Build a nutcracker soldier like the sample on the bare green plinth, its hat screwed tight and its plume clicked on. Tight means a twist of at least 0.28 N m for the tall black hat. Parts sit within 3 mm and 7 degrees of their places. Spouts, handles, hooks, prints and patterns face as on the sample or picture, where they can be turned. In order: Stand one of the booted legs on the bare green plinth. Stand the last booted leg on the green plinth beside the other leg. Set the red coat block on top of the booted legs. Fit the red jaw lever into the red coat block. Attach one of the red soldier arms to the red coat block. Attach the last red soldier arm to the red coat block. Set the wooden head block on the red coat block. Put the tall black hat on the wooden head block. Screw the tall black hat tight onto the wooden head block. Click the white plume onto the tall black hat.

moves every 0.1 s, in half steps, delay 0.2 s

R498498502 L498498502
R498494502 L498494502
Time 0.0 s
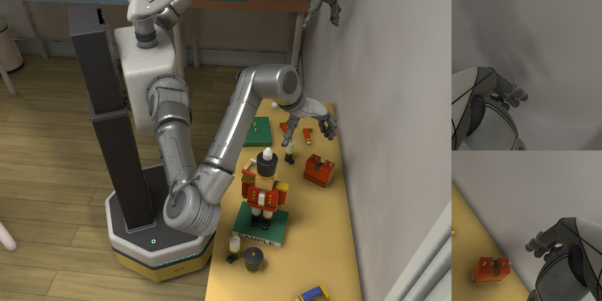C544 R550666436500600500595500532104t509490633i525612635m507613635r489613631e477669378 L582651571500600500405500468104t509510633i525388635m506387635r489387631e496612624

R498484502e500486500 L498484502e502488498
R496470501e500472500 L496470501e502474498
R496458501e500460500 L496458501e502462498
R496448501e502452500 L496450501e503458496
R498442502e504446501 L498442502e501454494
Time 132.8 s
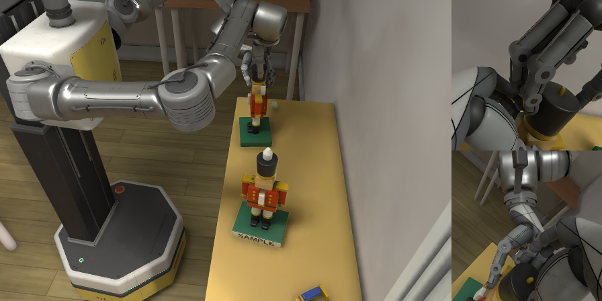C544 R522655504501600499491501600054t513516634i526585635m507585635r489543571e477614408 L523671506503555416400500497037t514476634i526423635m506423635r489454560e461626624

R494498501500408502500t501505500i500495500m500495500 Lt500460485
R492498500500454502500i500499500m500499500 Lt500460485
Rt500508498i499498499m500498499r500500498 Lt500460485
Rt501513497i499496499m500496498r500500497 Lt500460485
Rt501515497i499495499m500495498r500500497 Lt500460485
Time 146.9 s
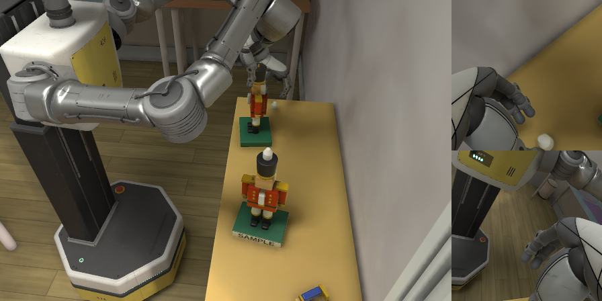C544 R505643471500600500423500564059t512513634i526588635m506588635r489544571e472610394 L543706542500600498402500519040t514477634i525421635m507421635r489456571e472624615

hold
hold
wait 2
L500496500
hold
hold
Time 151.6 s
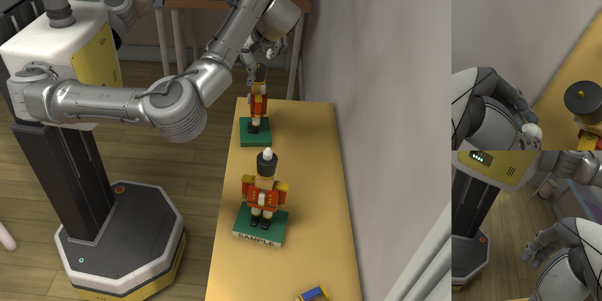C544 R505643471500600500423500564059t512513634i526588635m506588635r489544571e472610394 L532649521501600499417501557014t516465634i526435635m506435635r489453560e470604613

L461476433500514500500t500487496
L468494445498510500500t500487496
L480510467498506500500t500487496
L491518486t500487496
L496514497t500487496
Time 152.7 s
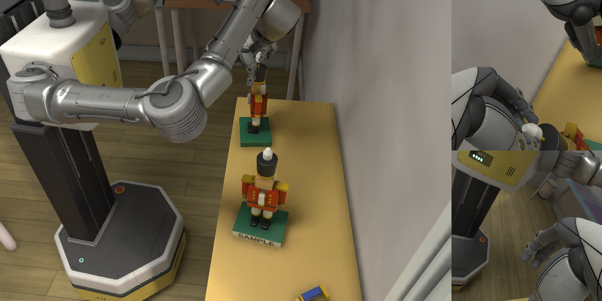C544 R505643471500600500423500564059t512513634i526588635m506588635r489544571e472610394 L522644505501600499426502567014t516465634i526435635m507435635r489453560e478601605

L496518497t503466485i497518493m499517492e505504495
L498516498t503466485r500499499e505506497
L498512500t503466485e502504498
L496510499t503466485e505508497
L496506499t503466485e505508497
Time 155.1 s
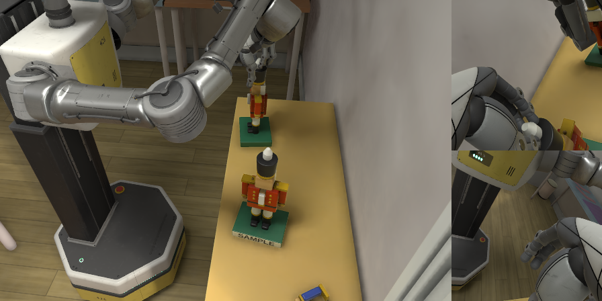C544 R505643471500600500423500564059t512513634i526588635m506588635r489544571e472610394 L523649504502600498427503568012t516464634i526435635m507436635r489453560e478603605

Lt500500499i500499500
L498494498t500502500i500497500m501497500
L496474499t499506500i500493500m501493500r500501503
L488452498500498500500t499509501i500491500m500490500r500503507
L460446498502488500500t499506500i500495500m500493500r500503507
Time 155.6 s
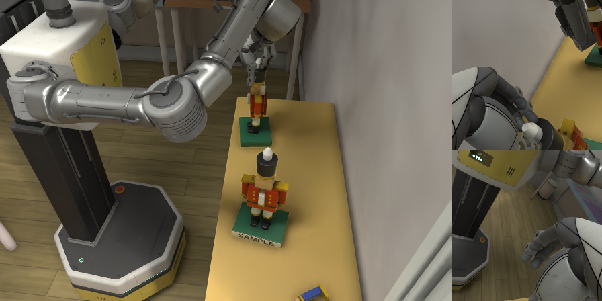C544 R505643471500600500423500564059t512513634i526588635m506588635r489544571e472610394 L522649504502600498427502568019t516467634i526431635m506433635r489453560e478603605

L427452495502480500500t500501500i499500500m500499500r500502507e486458497
L411466496502476502500t500502500i500499500m500498500e485456495
L411478496502474502500t499505500i500495500m500495500r500500503
L423486497502478502500t499508500i500491500m500491500
L438490495502482502500i500493500
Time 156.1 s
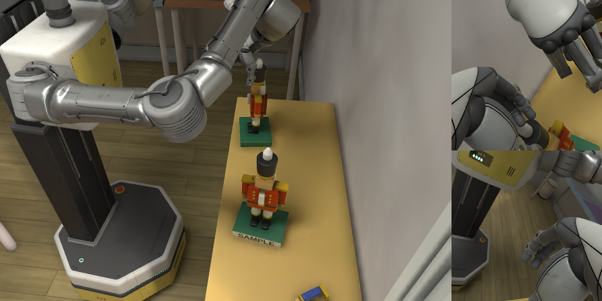C544 R505643471500600500423500564059t512513634i526588635m506588635r489544571e472610394 L508637504501600499418502557034t514474634i525424636m507424635r489457570e475595605

L454494497502488502500
L468496498502492502500
hold
L493498496
hold
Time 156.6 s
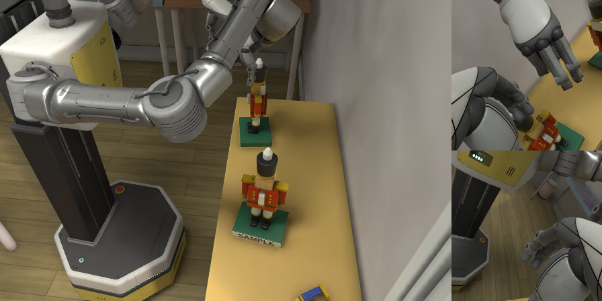C544 R505643471500600500423500564059t512513634i526588635m506588635r489544571e472610394 L495636504500600500411500546049t513481634i526416636m507416635r489456571e474589603

hold
hold
hold
hold
L496498497
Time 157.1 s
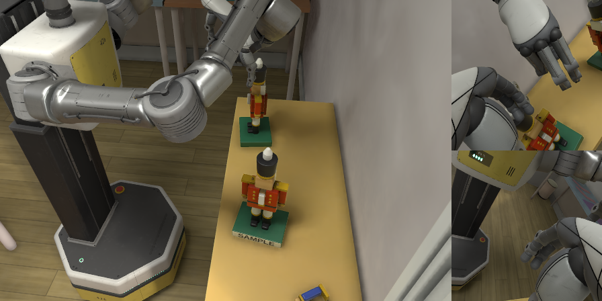C544 R505643471500600500423500564059t512513634i526588635m506588635r489544571e472610394 L495636504500600500411500546049t513481634i526416636m507416635r489456571e474589602

hold
hold
hold
hold
hold
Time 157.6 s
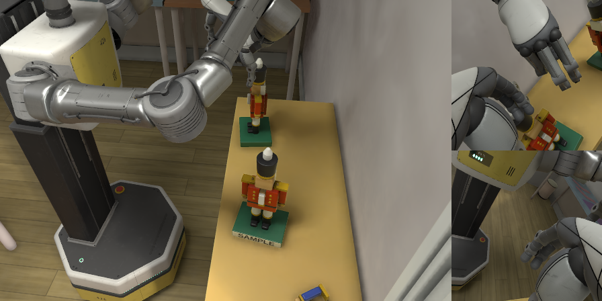C544 R505643471500600500423500564059t512513634i526588635m506588635r489544571e472610394 L495636503500600500411500546049t513481634i526416636m507416635r489456571e474589602

done
